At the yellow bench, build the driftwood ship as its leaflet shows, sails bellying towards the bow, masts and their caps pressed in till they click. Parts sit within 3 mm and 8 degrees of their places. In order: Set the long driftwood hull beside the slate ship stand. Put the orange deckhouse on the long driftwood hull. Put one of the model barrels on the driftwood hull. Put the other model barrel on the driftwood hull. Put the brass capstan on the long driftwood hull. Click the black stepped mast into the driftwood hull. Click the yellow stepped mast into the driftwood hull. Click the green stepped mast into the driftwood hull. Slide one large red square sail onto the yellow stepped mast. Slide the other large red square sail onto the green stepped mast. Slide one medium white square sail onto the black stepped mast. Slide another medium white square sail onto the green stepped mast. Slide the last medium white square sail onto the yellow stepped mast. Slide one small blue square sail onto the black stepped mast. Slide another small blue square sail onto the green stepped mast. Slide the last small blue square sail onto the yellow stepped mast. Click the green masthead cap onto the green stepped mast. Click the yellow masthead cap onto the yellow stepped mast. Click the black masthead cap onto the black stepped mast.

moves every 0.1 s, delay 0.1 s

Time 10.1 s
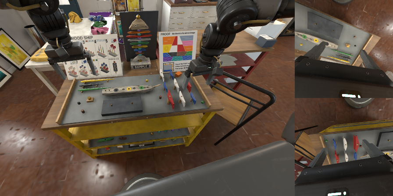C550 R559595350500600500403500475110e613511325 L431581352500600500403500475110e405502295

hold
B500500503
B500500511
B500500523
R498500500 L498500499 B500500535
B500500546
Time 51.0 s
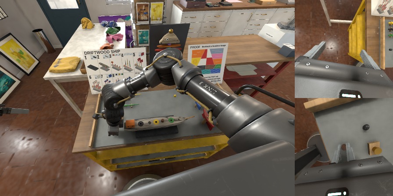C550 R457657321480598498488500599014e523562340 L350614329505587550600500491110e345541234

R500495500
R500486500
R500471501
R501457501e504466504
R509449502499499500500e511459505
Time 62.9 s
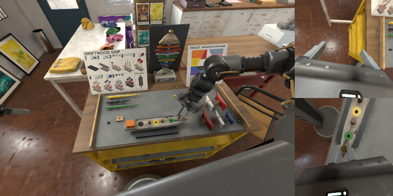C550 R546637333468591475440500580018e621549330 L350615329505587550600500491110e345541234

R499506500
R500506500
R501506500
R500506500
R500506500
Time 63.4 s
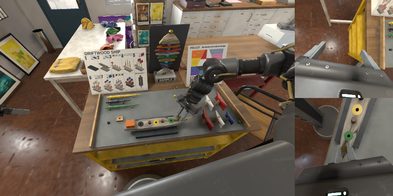C550 R546641333468591475440500580018e621550331 L350615329505587550600500491110e345541234

R500506500
R500504500
hold
R500500500
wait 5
R500500499500500500524
hold
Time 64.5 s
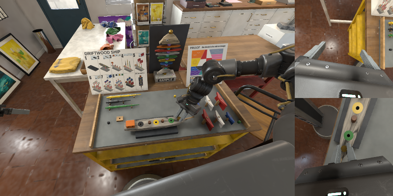C550 R545642333468591475440500580018e620552331 L350615329505587550600500491110e345541234

hold
R500500500
hold
hold
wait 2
R500490500500500500490
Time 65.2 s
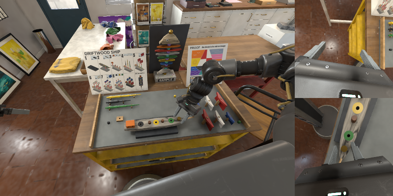C550 R545642333468591475440500580042e620552331 L350615329505587550600500491110e345541234

R499480501
R490474505499501501500
R478476510498503502500
R460487518497506504500
R447500525497509505500
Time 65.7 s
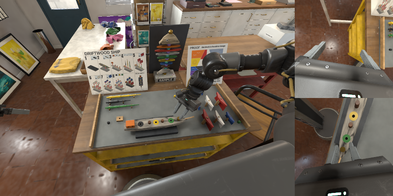C549 R541634335466591475441500581032e619548332 L350615329505586550600500491110e345541235

R440508528496510506500
R439510528497510506500e458514522
R440510528497510507500e458515519
R440509529498511507500
R440509529498511507500
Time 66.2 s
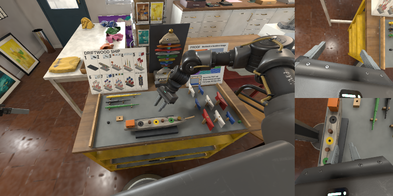C550 R510636350452585476456501590032e596555344 L350615329505587550600500491110e345540234

R440512529498511507500
R439511530498511507500
R440510530499511507500
R441510529499510507500
R443510528499510507500
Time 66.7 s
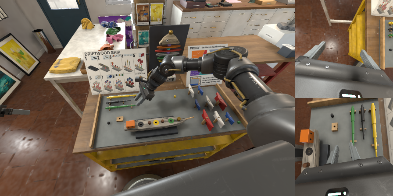C550 R480642364439578482473501596032e572566348 L350615329505587550600500491110e345541234

R448511525499509506500
R457511522500508505500
R469510516501506504500
R479509511501505503500
R488507508501503502500
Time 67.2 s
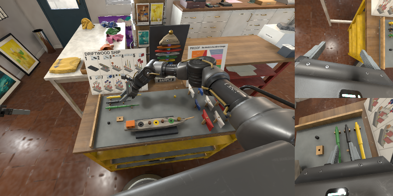C550 R459647375431572489485501599032e554574346 L350615329505587550600500491110e345541234

R493506505
R496506503500501501500
R498504501
R499502500
hold
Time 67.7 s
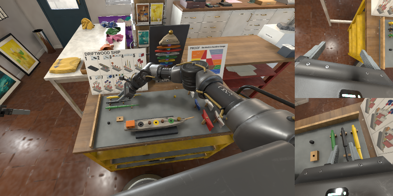C550 R456650377430570491487500599032e551576346 L350615329505587550600500491110e345541234

hold
R501510501
R501520502500501499500
R501524501
R501520501
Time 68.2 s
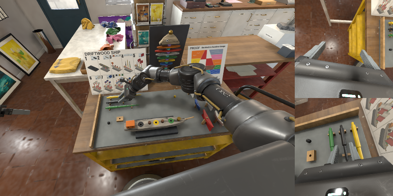C550 R456655377430571491488500599032e549578345 L350615329505587550600500491110e345541234

R501512500
hold
hold
hold
R500500500501500500468
hold
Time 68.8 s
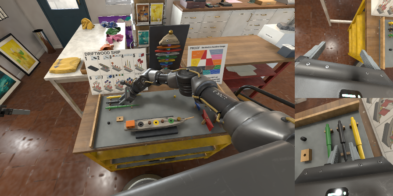C550 R456659377430571492488500599032e547582344 L350615329505587550600500491110e345541234

hold
hold
hold
hold
R500495500
R500486500
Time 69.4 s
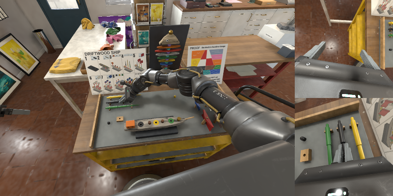C550 R456659377430571492488499599007e548581344 L350615329505587550600500491110e345541234

R501473499
R502460498500501499500
R508456492499509492500
R517458483498521481500
R526467475497531473500
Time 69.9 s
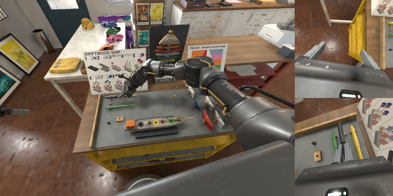C550 R458643375435576497497501600007e554572347 L350615329505587550600500491110e345541234

R530476472495535469500
R531483470492536469500
R532487468488536470500e453462492 Le500500499
R532487466484536471500e451457488
R532485464480536473500e454457485
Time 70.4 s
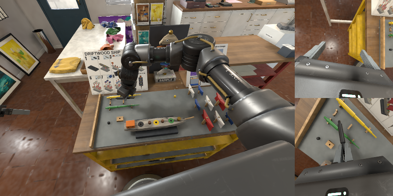C550 R473632361482598510554501584007e546553348 L350615329505587550600500491110e345541234

R530483462477537476500e464463485
R528483460474537480500e479471489
R526483460472537484500e493479494
R524482460470536487500e511485501
R521483462470534491500e527495508
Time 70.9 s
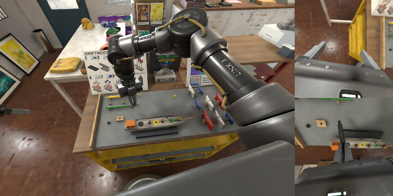C549 R487624342511594469593501536007e533536343 L350615329505586550600500491110e345541234

R518485467472530495500e541510514
R514489474477525498500
R509494481483518500500
R505498487488512501500
R502500491492508501500
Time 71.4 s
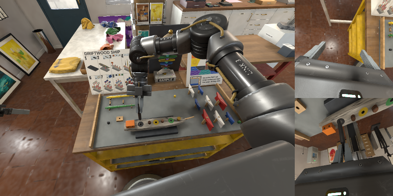C550 R493618328495575434600500493007e550540348 L350615329505587550600500491110e345541234

R501502494495505500500
R501503497497503500500
R501503499
hold
hold
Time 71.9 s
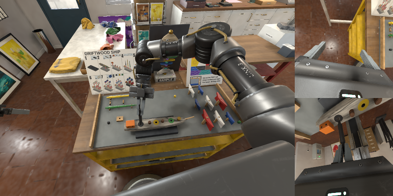C550 R494619326490570430599500486007e556545349 L350615329505587550600500491110e345541234

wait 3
R500501500
R499503500
R499505499
R499506499
R500506500
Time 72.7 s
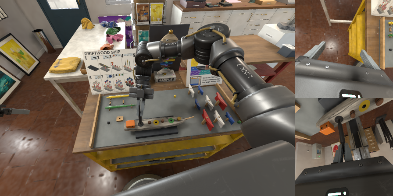C550 R494621326490570430599500486007e555547349 L350615329505587550600500491110e345541234

R501506500
R501506500
R500506500
R500506500
R500506500
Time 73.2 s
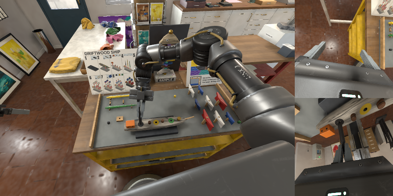C550 R494624326490570430599500486007e555548349 L350615329505587550600500491110e345541234

R500507500
R500507500
R500506500
R500509499
R500511499501500500500
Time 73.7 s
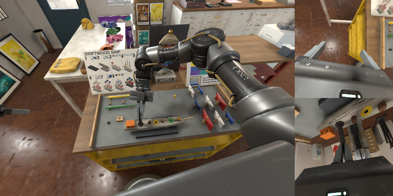C549 R494626327490570429599500486007e553550350 L350615329505586550600500491110e345541235

R500513499
R500501500500500500500
R500500500501500500500
hold
hold
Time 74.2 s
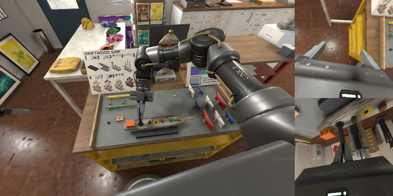C550 R494626326490570429599500486007e554550349 L350615329505587550600500491110e345541234

hold
hold
R500499500
hold
R500498500
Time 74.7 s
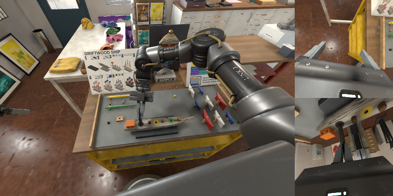C550 R494626326490570430599500486007e554550349 L350615329505587550600500491110e345541234

hold
hold
hold
R500499500500500500524
hold
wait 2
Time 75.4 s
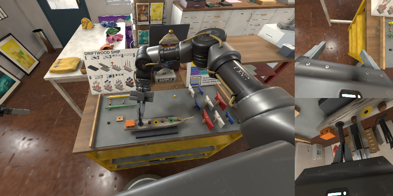C550 R494625326490570430599500486020e555549349 L350615329505587550600500491110e345541234

hold
hold
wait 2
R501494506
R502486514
R500477522501502500500
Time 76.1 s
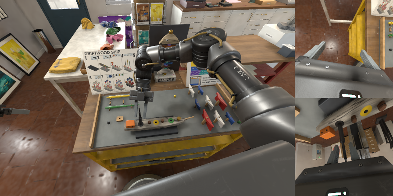C550 R494624328490570430599500486031e554547349 L350615329505587550600500491110e345541234

R496475528502506500500
R483492537505518501500
R470514546507529502500
R464528553509537501500
R463532555510538500500
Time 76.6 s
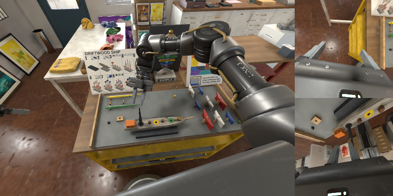C549 R488619343475574438594503465031e555546349 L350615329505586550600500491110e345541235

R463532555510538499500
R463532554510539498500
R465531554510538497500
R468531552510537496500
R472529547508533496500
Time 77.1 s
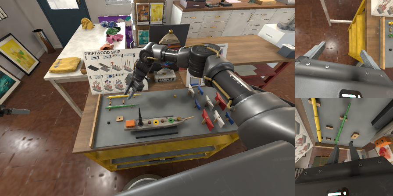C549 R470635370449583477554510417031e554562349 L350615329505586550600500491110e345541234

R477526539507527497500
R484521528505520497500
R490517518503514498500
R494511511502509499500
R497508507502505499500
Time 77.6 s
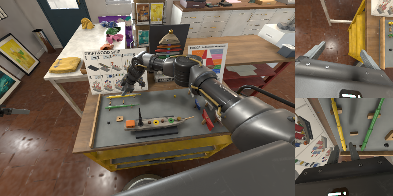C550 R461647387451587506517516403031e541570345 L350615329505587550600500491110e345541234

R498506504
R498505501501501500500
hold
hold
hold
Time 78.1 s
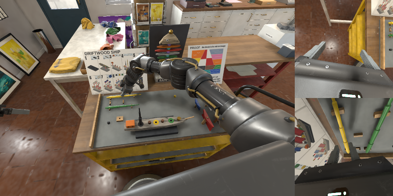C550 R459650389452587510512518402031e538572344 L350615329505587550600500491110e345541234

R501509500
R502518500499501500500
R501523500
R501519500
R500511500
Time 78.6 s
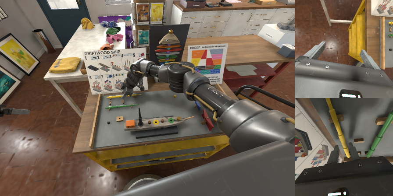C550 R460657389452587509512517402031e536575342 L350615329505587550600500491110e345541234

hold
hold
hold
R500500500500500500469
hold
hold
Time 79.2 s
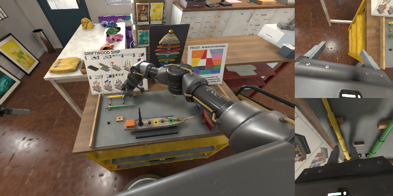C550 R460659389452587509512517402028e535577342 L350615329505587550600500491110e345541234

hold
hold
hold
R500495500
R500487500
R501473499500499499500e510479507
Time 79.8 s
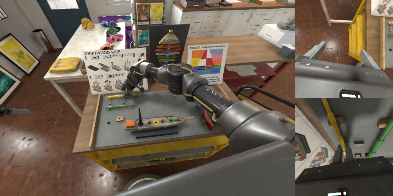C550 R460657389452587509512517402011e535577342 L350615329505587550600500491110e345541234

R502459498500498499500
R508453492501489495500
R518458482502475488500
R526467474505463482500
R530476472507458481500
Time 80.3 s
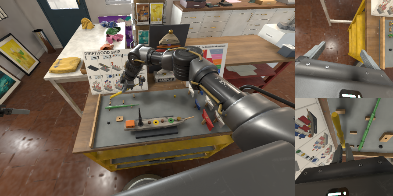C550 R464639385460591502534518408011e540562346 L350615329505587550600500491110e345541234

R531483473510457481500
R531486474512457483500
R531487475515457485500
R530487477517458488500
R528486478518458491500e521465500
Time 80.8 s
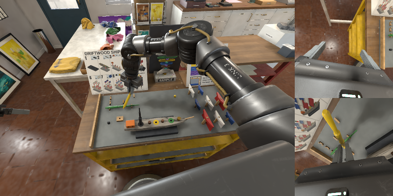C550 R479630372487599504590514459010e541544346 L350615329505587550600500491110e345541234

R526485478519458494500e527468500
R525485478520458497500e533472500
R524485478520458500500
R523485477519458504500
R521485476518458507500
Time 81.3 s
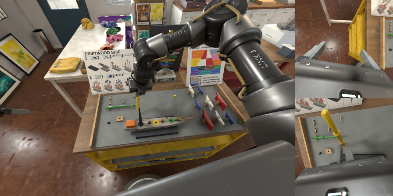C550 R491623361481594529593508535010e556529346 L350615329505587550600499491110e345541234

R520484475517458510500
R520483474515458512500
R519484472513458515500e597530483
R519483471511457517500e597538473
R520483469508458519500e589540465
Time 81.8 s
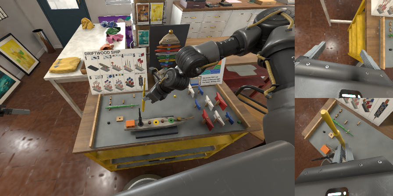C550 R502614346439576522538504592010e602538340 L350615329505587550600500491110e345541234

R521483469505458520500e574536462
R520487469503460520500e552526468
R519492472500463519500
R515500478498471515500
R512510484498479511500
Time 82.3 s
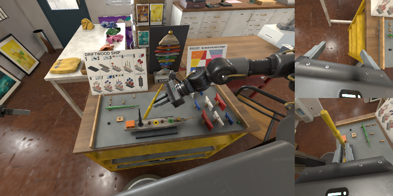C549 R511610333418554482479500598010e624550328 L350616329505587550600500491110e345541235

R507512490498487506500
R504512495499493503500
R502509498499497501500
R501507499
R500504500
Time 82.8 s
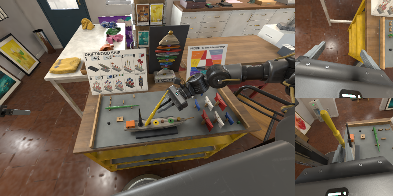C550 R514615329418547467463500593010e625555328 L350616329505587550600500491110e345541234

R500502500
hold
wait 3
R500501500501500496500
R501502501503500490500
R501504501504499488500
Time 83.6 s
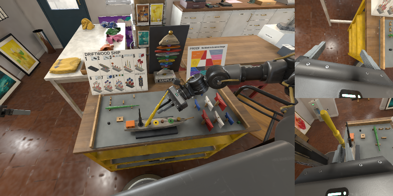C550 R514616329420550468463501593010e624554329 L350616329505587550600500491110e345541234

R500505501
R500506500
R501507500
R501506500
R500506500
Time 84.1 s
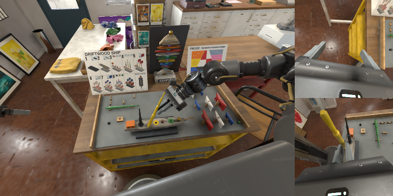C550 R514618330424557468462501593010e622553330 L350616329505587550600500491110e345541234

R500508500500501499500
R499510500
R499512499
R498514499
R498512499
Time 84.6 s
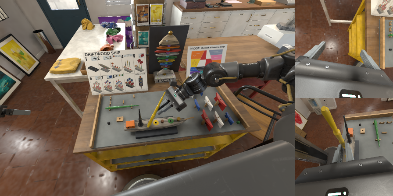C549 R514620330424557469463501593002e622554330 L350616329505586550600500491110e345541235

R499505500
hold
hold
hold
hold
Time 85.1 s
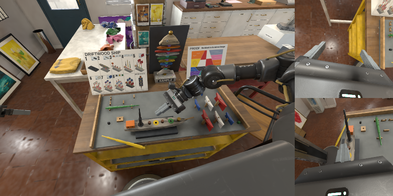C549 R514623330424558469463501593000e621555331 L350616329505586550600500491110e345541235

hold
hold
hold
hold
hold
